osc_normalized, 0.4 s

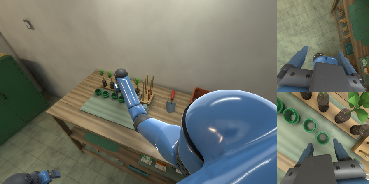R 682 -359 107, 26 -7 -96, -27 -96 0, 64. L 466 219 22, 26 0 -97, 0 -100 0, 94. Base. Camera 95 -52 737, 57 -46 -68, -62 -78 0

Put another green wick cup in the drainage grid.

[0.024, 0.000, -0.119, 0.009, 0.012, 0.001, -0.36, 0.000, 0.000, 0.000, 0.000, 0.000, 0.000, -1.00, 0.000, 0.000, 0.000]
